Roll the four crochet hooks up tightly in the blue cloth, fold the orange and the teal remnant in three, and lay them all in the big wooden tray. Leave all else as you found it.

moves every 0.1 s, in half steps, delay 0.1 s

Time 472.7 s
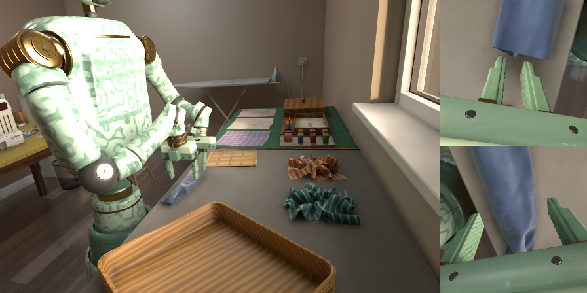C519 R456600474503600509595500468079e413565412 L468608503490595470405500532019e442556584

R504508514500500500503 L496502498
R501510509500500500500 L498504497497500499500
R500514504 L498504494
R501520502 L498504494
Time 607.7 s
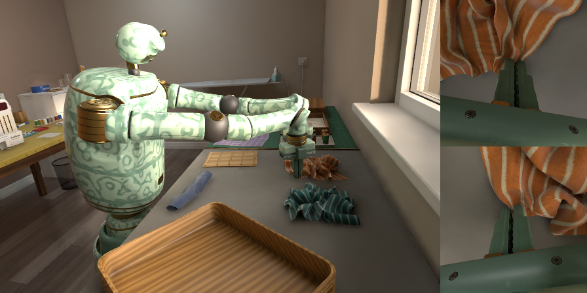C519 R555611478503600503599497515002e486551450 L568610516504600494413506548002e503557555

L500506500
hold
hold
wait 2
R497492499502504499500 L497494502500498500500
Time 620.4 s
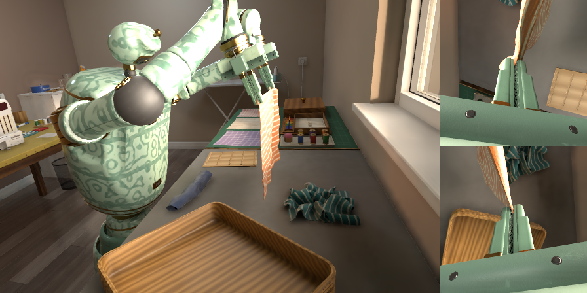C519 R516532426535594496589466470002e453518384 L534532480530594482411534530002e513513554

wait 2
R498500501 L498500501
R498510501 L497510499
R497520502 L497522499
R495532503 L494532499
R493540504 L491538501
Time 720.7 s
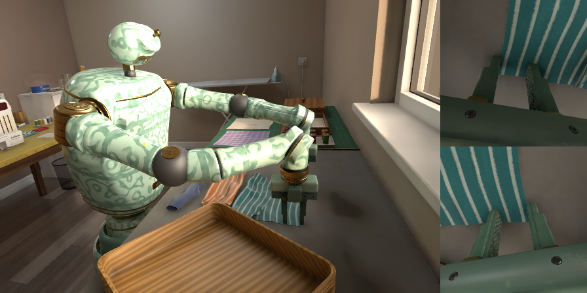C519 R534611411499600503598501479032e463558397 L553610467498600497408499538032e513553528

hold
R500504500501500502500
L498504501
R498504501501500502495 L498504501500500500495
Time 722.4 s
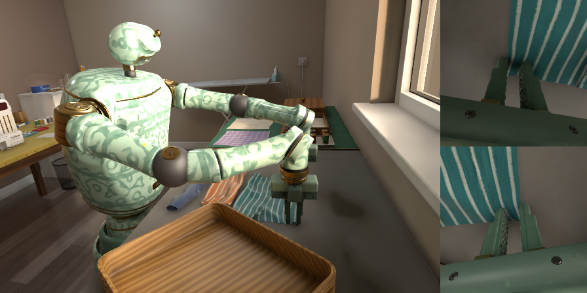C519 R534611411500600504598501479011e462558397 L554610467498600497408499538012e513553527

R497504499500500500500 L498506501
hold
R499504498500500500497 L497506499500500500497
L497504499500500500505
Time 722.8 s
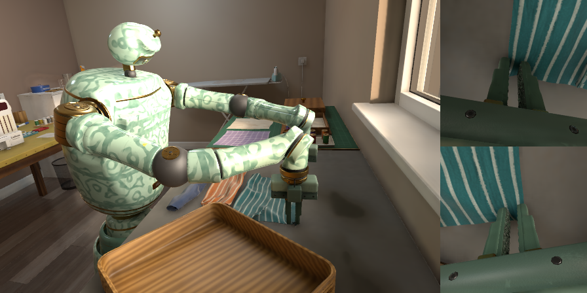C519 R534611411499600504598501479008e463558397 L554610467498600497408499538008e513553527

R500506500 L498506501501500502490
L498506501
R499504498500500500497
hold
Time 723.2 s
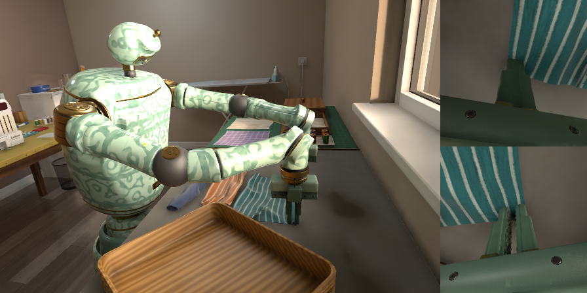C519 R534611411499600504598502479002e463558397 L554610467498600498408499539000e513552527

R499504498500500500497 L498504501
hold
hold
R499506498500502500504
L498506501
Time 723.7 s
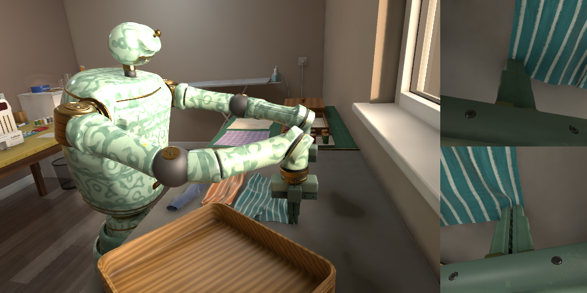C519 R534611411499600504598501479002e462558397 L554610467497600498408499539000e513552527

R499504498498500501500
hold
hold
L500498500500500500500
L498498501
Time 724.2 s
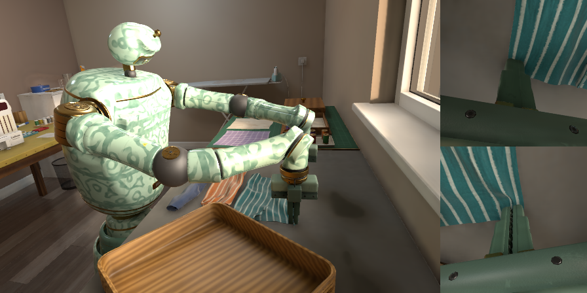C519 R534611411499600503598501479002e463558397 L554610467497600497408499539000e513552527

L498494501
L498490501500498500517
L496486500
L492490503501500497518
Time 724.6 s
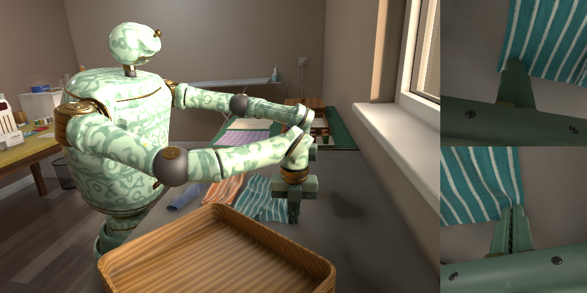C519 R534611411499600503598501479002e463558397 L553609467498600497408499538009e513552528

L490492504
L490494504502500499506
L492496503
L494498502
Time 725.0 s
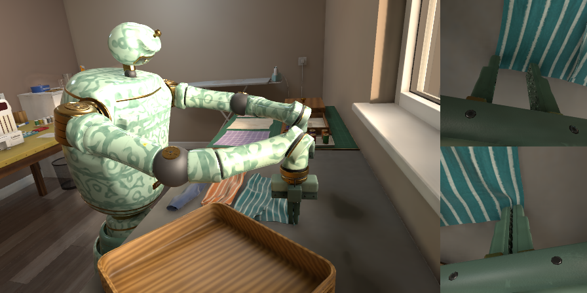C519 R534611411499600503598501479002e463558397 L552607468499600498407500538033e514551530

hold
hold
hold
L499502498
L501504497500502500500
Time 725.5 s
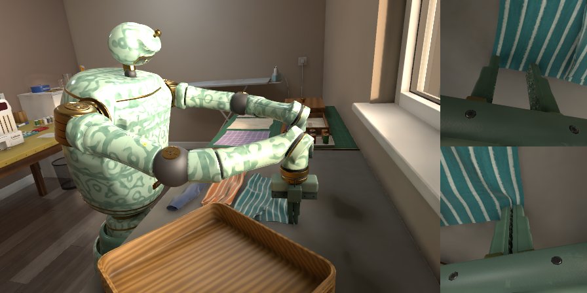C519 R534611411499600503598501479002e463558397 L551607468499600498407500538033e514551531

L503506498500504500500
L503508498500504500500
L503508498499504498500
L503506498
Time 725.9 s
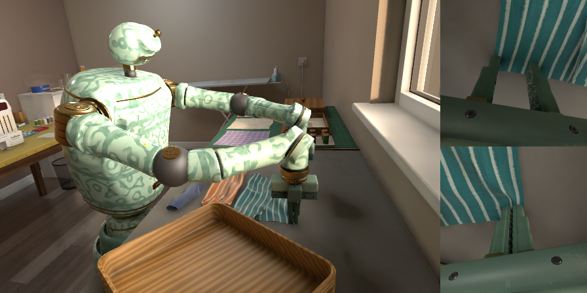C519 R534611411499600503598501479002e463558397 L551609467499600498408500540033e514552530

L502504499500502500500
hold
L500502500
hold
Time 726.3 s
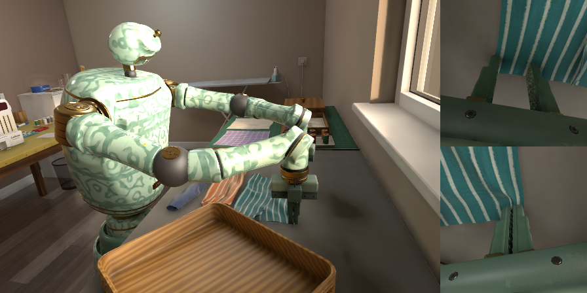C519 R534611411499600503598501479002e463558397 L552610467499600498409500541033e514553529

L500500500
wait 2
L500504500
L500510500
L500510500
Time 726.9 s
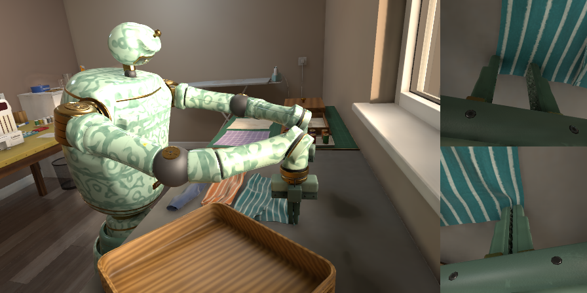C519 R534611411499600503598501479002e463558397 L552610467499600498409500541033e514553529

L500510500
hold
L500508500
L500506500
L500506500500500500495
L498506501
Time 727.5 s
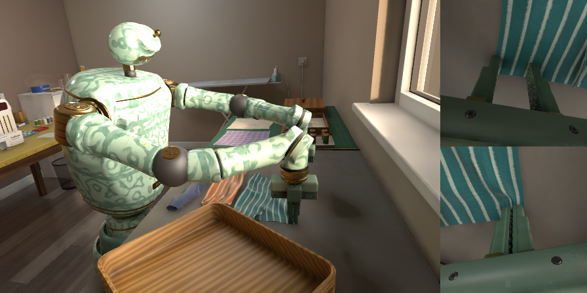C519 R534611411499600503598501479002e463558397 L552610467499600498409500541033e513553529

hold
hold
L498506501500500500496
hold
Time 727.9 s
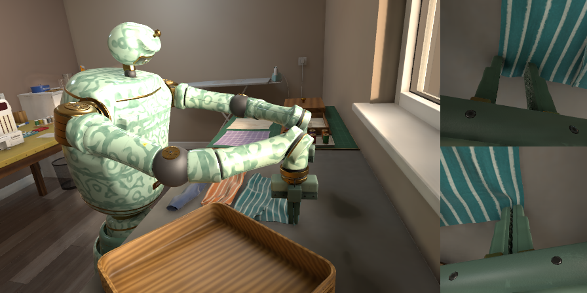C519 R534611411499600503598501479002e463558397 L552610467500600498409500541025e513553529

L497506502500500500495
hold
L497508502501500502496
hold
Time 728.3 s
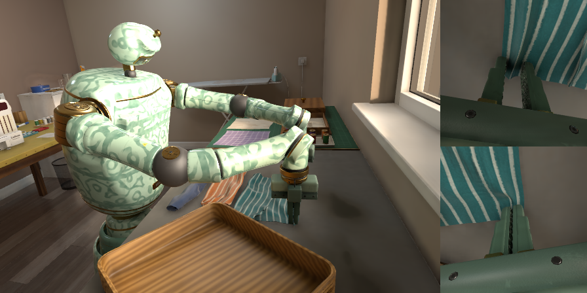C519 R534611411499600503598501479002e463558397 L552610467500600498409501541016e514553530

L497506502500500500496
hold
L497506502500500500497
hold
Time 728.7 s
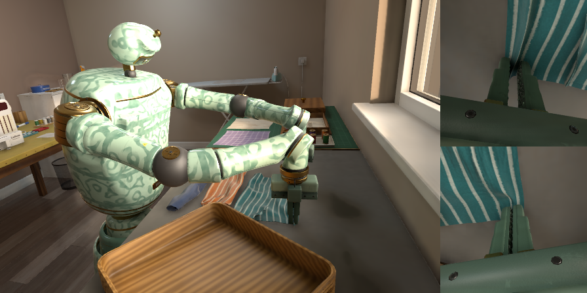C519 R534611411499600503598501479002e463558397 L551610467500600498409501541007e514553530

L497508502501500502497
L495506503
hold
L497508502
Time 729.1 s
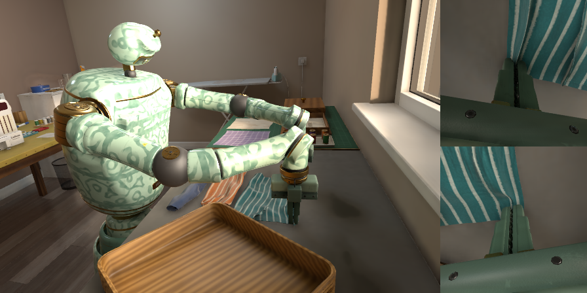C519 R534611411499600503598501479002e463558397 L551610468500600498409500541002e514553530

L497506502500502500497
hold
hold
L498508501501500502504
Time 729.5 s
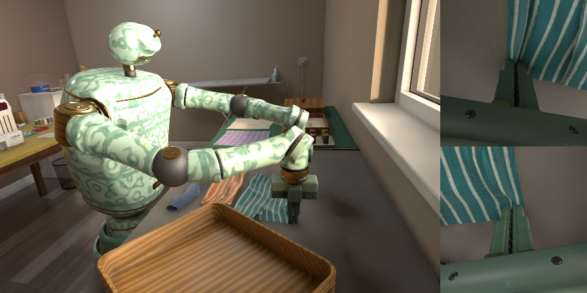C519 R534611411499600503598501479002e463558397 L551610468500600498409501542002e514553531

hold
hold
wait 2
R497498499 L498502501498500501500
R497490499502502499500 L497496502498498504500
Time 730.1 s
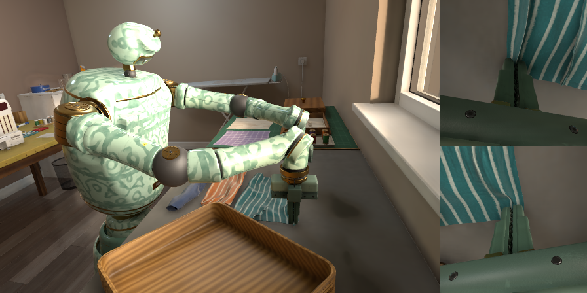C519 R534610411499600503598501479002e463558397 L551610468500600498409500542002e514553531

R494478502503502498500 L495486503498498504500
R490470504503502498500 L492478503497500502500
R488468503501502497500 L490476504497500499500
R486470504501502497500 L489476505499500498500
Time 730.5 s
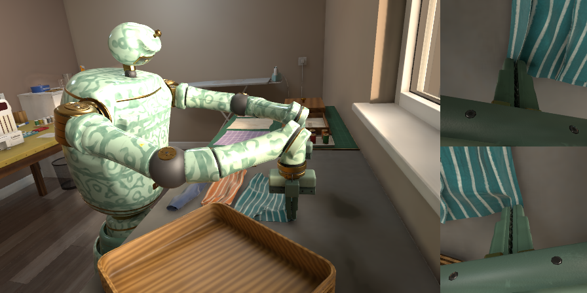C519 R532606412501600505597500477002e461557394 L550607468498600496409500541002e514552533

R484474505501502497500 L489478505498500497500
R483474506499502498500 L486478504498500497500
R481476507498502497500 L484480505498500497500
R479476508498504494500 L484482505498500494500
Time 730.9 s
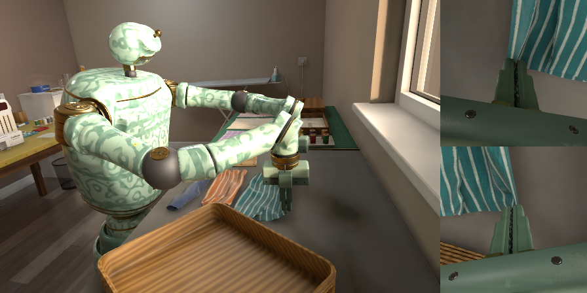C519 R529600413503600504597498476002e459555389 L547603469500600494409503541002e515551537

R477478508498504494500 L482484505497500492500
R477480508498504494500 L482484505496500493500
R475484509497504492500 L481488507496500493500
R475488509499504491500 L481490507497500492500
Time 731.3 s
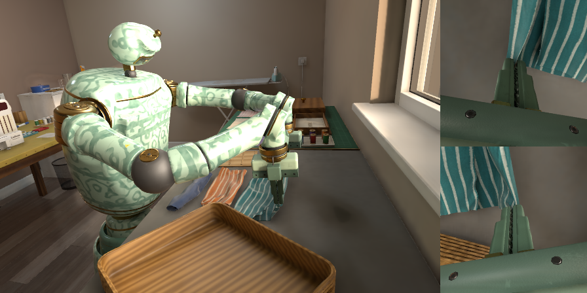C519 R524596414509600503596492473002e455554384 L543599470505600492409508541002e516549542

R473492510499502491500 L478492507497500492500
R471492511497502492500 L478492507497500492500
R471494511497504492500 L479494508497500492500
R470494509497504492500 L478496507495500492500
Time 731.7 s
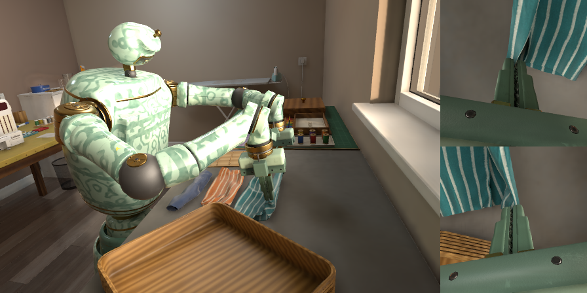C519 R519594417516599501595485471002e450554379 L539598472512599490410515540002e516549547

R470498509497504492500 L478500507495500492500
R473500510496504490500 L478500507496502490500
R473504510496504490500 L479502508496500490500
R471506511496504490500 L479506508496500490500
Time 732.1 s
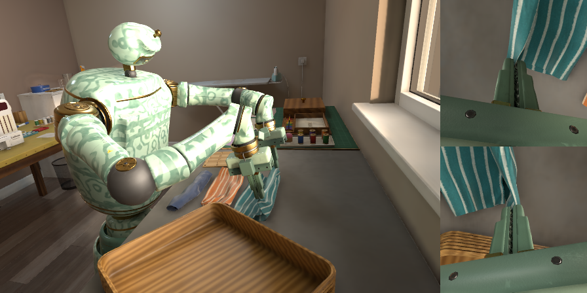C519 R513594419523597498592478468002e446555375 L535598473518597486411523540002e516549552

R473508510496504490500 L478508507496500490500
R475510509496504490500 L480508506496500490500
R474512507496504490500 L480508506496500490500
R475512509496504490500 L481508507496500490500
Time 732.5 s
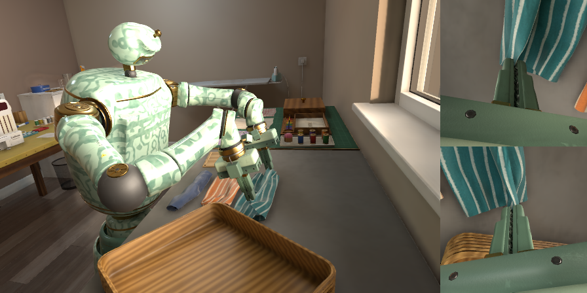C519 R507596421530595494589470466002e442556373 L530600474525595483413530539002e516551555

R478514509496504490500 L483510506495500489500
R478518507495502489500 L484512505495500489500
R480520506495502489500 L484514505495500489500
R481522507496502490500 L484514505496500490500
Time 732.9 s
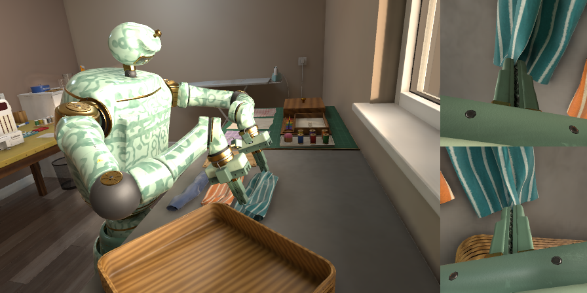C519 R502600422537592491586462465002e438559371 L527602476533592480416538538002e515554558

R483524506496504490500 L487516506495500492500
R484524505497502492500 L489516505496500493500
R488520503497502492500 L489516502498500494500
R489518502497502495500 L492514503498500494500
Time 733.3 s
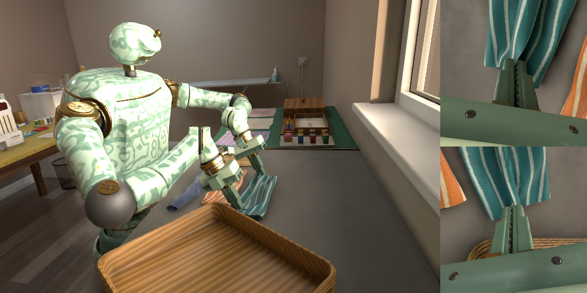C519 R499605423542590488583456465002e435564371 L524606477538590477418544537002e514557560

R492516503 L494510502497500495500
R495512503499500498500 L497508502
hold
hold
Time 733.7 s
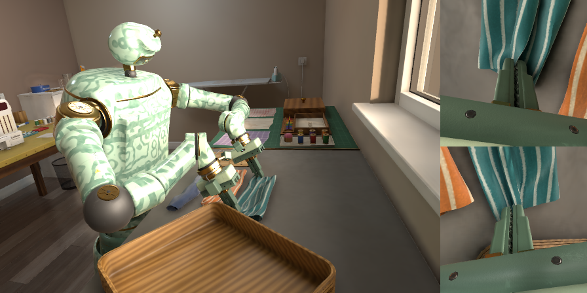C519 R498608424544589486581454465002e433566371 L523608477540588476419547536002e513559561

hold
R502498499499500498510 L502496499500500500510
R503496498499500498512 L503494498500500500511
R503494498 L503494498
R503492498 L504494500
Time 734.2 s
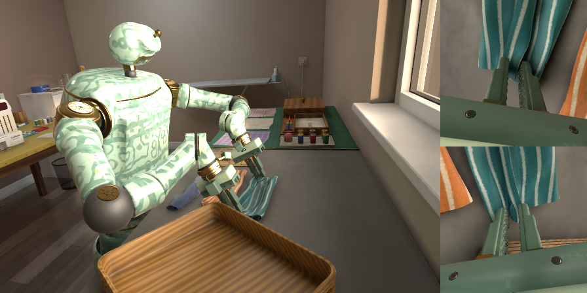C519 R498608424545588486581453465014e433566371 L524608477540588476419546536013e513559561

hold
R500498500 L500498500
hold
hold
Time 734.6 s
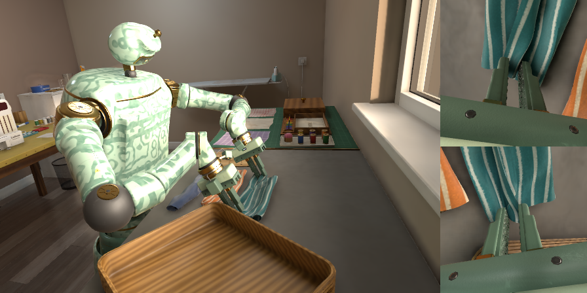C519 R499607423545588486581453465014e434566371 L524607476540588476419546536013e513559561

R503494501502500503500 L502494499501500502500
R506490501504500507500 L503488498503502505500
R507486500505500511500 L508484497505502511500
R509484499505500516497 L511482498507500515500
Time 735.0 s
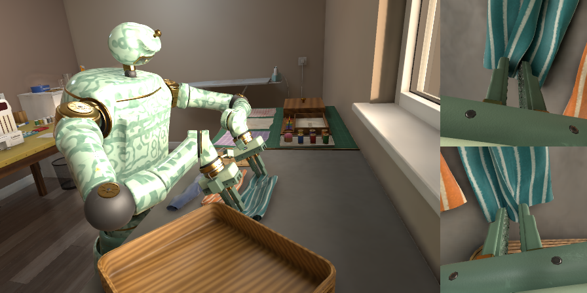C519 R499606423543589487582456464014e434565371 L525606476538589477419545537013e513558560

R512482497508500516496 L511482495508500516500
R513484499508500516507 L510484494508500516497
R513486499508500516500 L510484494506500517500
R515486498506500517506 L510486496506500517500
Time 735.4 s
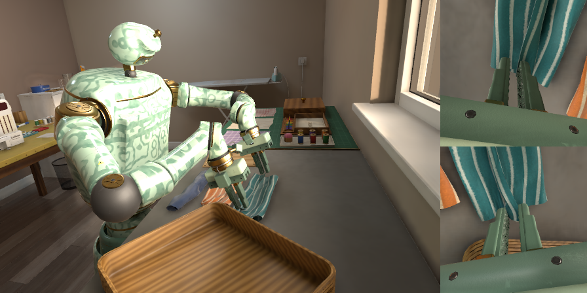C519 R502603423532594492587468462014e438561372 L527602475528594482414533540010e515553557

R513490499507500515500 L510490496507500515500
R512492500506500513510 L507492496507500512500
R509494499504500510500 L504494495504500510500
R506494498502500506490 L503496498502500506500
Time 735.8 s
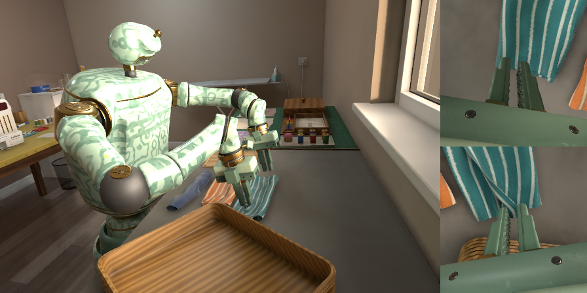C519 R505601423521598497590480461020e442557374 L529600474517598487411521541010e516550553

hold
hold
hold
hold
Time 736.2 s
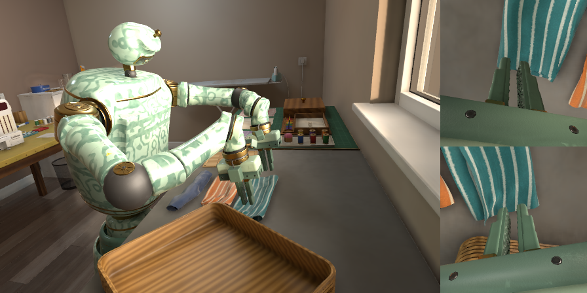C519 R506600422518598498590483461010e444556374 L530600474514598488411518541010e516550552

hold
R505502504502500503504 L499502498502498503504
R510506508504500507513 L498506494504498507513
R515510512504498510500 L498510489506496510500
R519514514504498514509 L499514487506496513509
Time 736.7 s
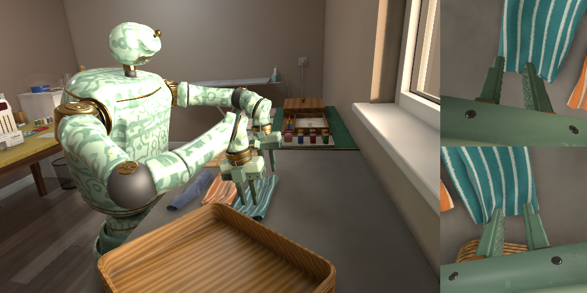C519 R507601423514599500591487461023e445557375 L530601473511599490410514541023e516550551

R520514513504498514500 L498514485507496515500
R520514516504496514507 L499514487509494514506
R517512513503496512500 L497510488506496510500
R515508512504498510500 L498508489504496510503
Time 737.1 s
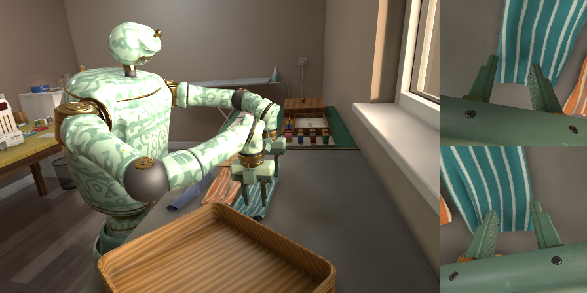C519 R512604427503600503593498463039e451557381 L530604470501600496407502537038e516550544

R511506510504500507500 L497508492503496508500
R509504506503500505500 L498506494503498505500
hold
R501498502500500500503
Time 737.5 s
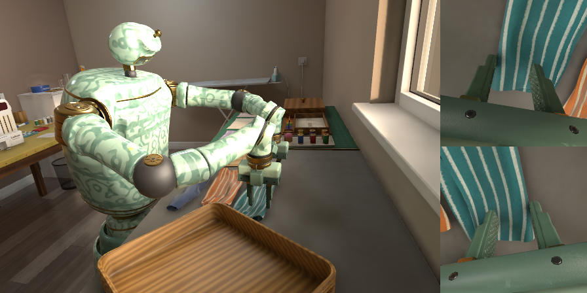C519 R514606428498600505593504464039e455557385 L529606468495600498407496536041e516550540

R498498501 L498498501500500500500
hold
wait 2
R501502497 L502502499
R502506496497500499500 L505506497
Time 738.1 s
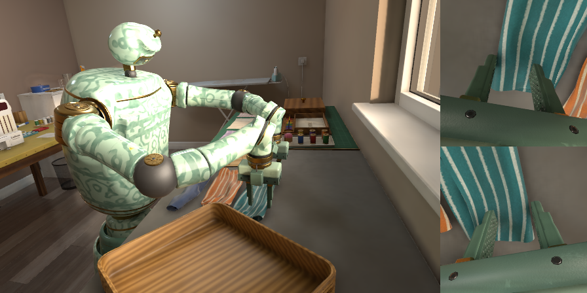C519 R514606428498600505593504463042e455557385 L529606468495600499407496536041e516550539

R502508499 L505508497
R501510502 L502508499
R500510500 L500508500
R500508500 L500510500
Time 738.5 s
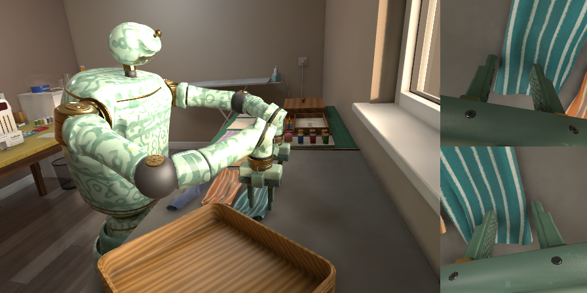C519 R515608428498600504593503463042e455558386 L530608467495600498407496536041e515551538

R500506500
R498502501
hold
hold
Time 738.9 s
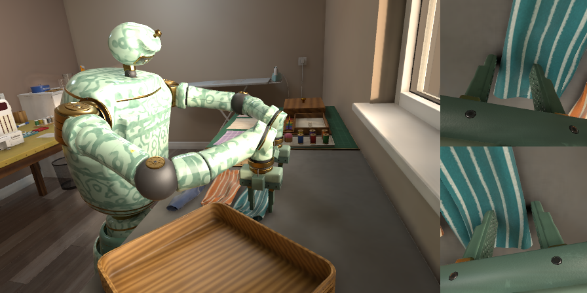C519 R515609428498600504593503463042e455559386 L530609467495600498407496536041e515552538

hold
L498500501
R498500501 L498502501
R498502501
R500504500 L500502500
R500502500 L500504500
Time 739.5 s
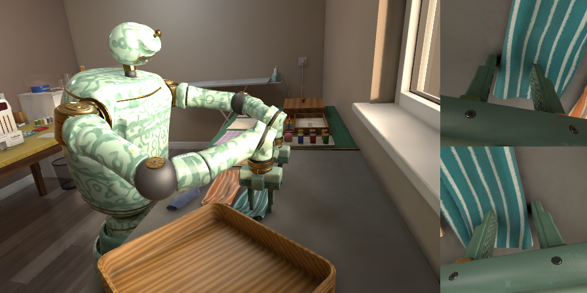C519 R515610428498600504593503463042e455559386 L530609467495600498407496536041e515553538

R498502501
L498502501
R498502501
L498502501
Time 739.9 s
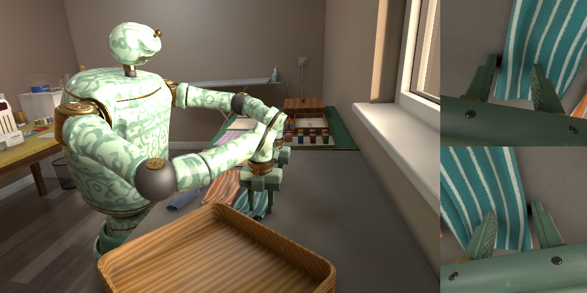C519 R515610428498600504593503463042e455560386 L531610467495600498407496536041e515553538

hold
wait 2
L498500501497500499500
R500502500499500498500 L497502499
hold
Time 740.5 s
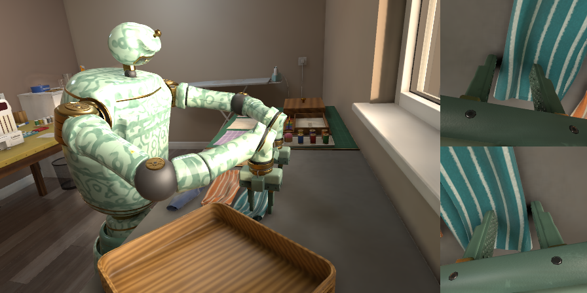C519 R515610428498600504593503463042e455560386 L531610467496600498407497536041e515553539

R498502501499500498496 L498502501500502500496
L497504502
R496504500500500500496 L497504502500500500496
R494502502 L495502503
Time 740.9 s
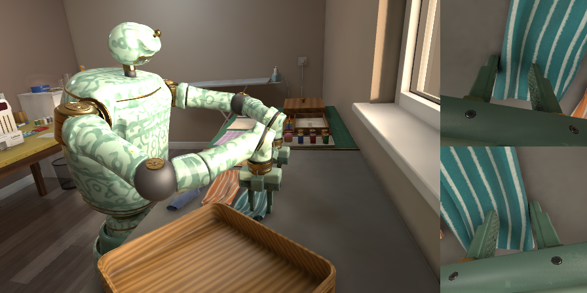C519 R515610428499600503593502464038e455560386 L530610467496600497407497536037e515553539

R494502502500500500496 L495502503500500500496
R494504502 L494504502
R494504502501500502496 L494504502500500500496
R494502502 L492502503
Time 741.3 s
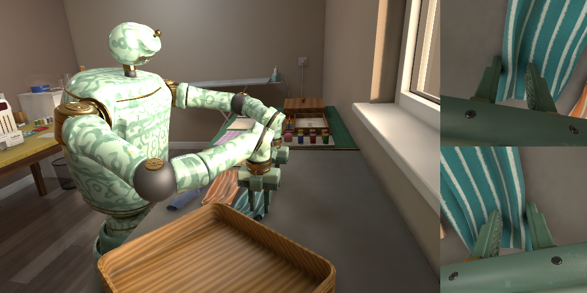C519 R514610428499600504593502464030e454560386 L529610468495600497407497536029e515553540

R496502500501500502496 L494502502501500502496
R494502502 L494504502
R494502502501500502496 L494504502501500502496
R494504502 L492502503
